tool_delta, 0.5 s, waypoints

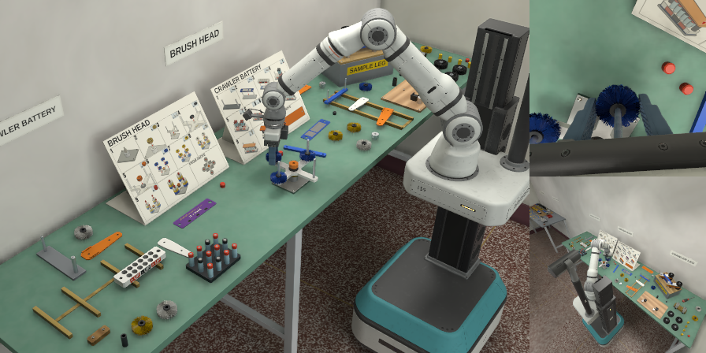R 29 1173 1770, 0 100 0, 16 0 99, 51. Base. Camera 1239, 0 58 82, 100 0 0

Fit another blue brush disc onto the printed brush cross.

R499500504500500500513 B500500500
